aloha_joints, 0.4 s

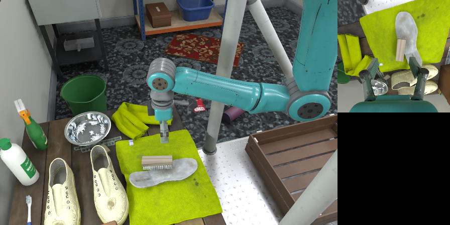R joints 21 -18 120 -1 -103 -11, 576 -111 167, -1 -1 -100, 19 98 -1, 76. Camera 710 432 812, -19 -68 -71, -96 27 0
[0.375, -0.309, 2.102, -0.011, -1.798, -0.188, 0.79]

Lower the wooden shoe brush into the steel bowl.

[0.290, -0.289, 1.954, -0.002, -1.664, -0.039, 0.79]
